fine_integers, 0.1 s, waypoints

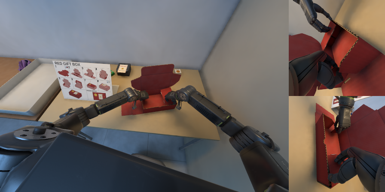R 544 -54 868, 15 -22 -96, 40 91 -14, 38, tips 14 14 105, 17 63 105, 3 66 105, -10 60 102, -24 62 92. L 543 147 822, 33 16 -93, -53 84 -4, 0, tips 17 -31 91, 16 -42 92, 5 -38 51, -9 -36 47, -18 -35 43. Base. Head 16 54. Camera 123 21 1473, 56 16 -81, 28 -96 0
54407,-5410,86818,5758,28817,-2753,3803,1350,1403,10463,1730,6344,10546,307,6589,10524,-1023,6035,10190,-2351,6200,9181,54282,14699,82162,-7807,26554,916,0,1712,-3074,9081,1603,-4184,9205,550,-3839,5127,-886,-3573,4728,-1828,-3497,4286,0,0,0,2828,9456

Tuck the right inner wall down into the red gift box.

54852,-5511,86904,3293,28372,-3248,5363,1252,700,10462,1731,7207,10547,307,7291,10524,-1023,7337,10190,-2351,7453,9131,54349,14660,82059,-7806,26649,903,0,1914,-4977,7865,2003,-2587,7807,547,-3785,5279,-903,-3585,4727,-1769,-3421,4366,-14,-10,-2,2762,9436
